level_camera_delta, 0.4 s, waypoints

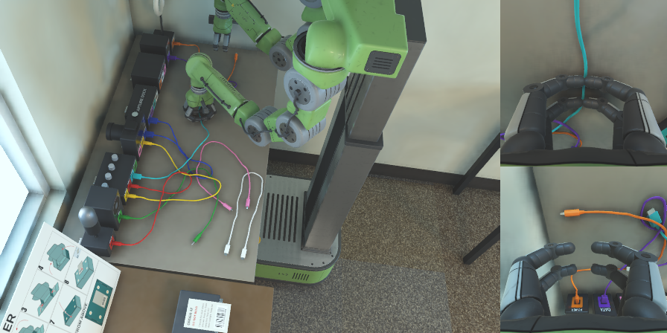R -11 1264 1422, 0 100 0, -11 0 -99, 20, tips 18 -18 131, 18 18 131, -18 18 130, -18 -18 130. L -80 1339 1119, 0 100 0, -96 0 -30, 0, tips 18 7 131, 18 -6 131, -18 -8 131, -18 6 131. Base. Camera 1337, 6 82 56, 100 -8 0

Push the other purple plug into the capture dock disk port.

R500499499499500499501t500501499i500501500m500501501r500500501 L517462453t501477481i500531470m500532470r500468469 B500500500
